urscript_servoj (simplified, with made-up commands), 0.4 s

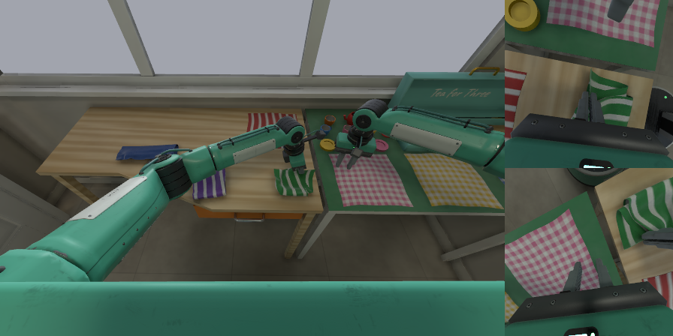R joints 76 55 -90 98 82 -81 -121, 582 -329 833, -3 0 -100, 26 97 -1, 28. L joints 61 -3 -75 66 66 -73 -27, 598 -188 782, 0 -35 -94, -100 0 0, 4. Torso joints 612. Base. Head 0 52. Camera 131 -3 1395, 61 0 -79, 0 -100 0
right: servoj([1.3349, 0.9596, -1.5793, 1.7108, 1.4287, -1.4115, -2.1185])
right: rq_move(190)
left: servoj([1.0607, -0.0464, -1.3146, 1.1545, 1.1504, -1.2767, -0.4675])
left: rq_move(247)
set_torso([0.612])
set_base([0.000, 0.000, 0.0000])
set_head([-0.0018, 0.9072])

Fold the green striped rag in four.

left: servoj([1.0675, -0.0202, -1.3064, 1.2025, 1.1553, -1.2994, -0.4496])
left: rq_move(255)
set_base([0.000, 0.000, -0.0001])
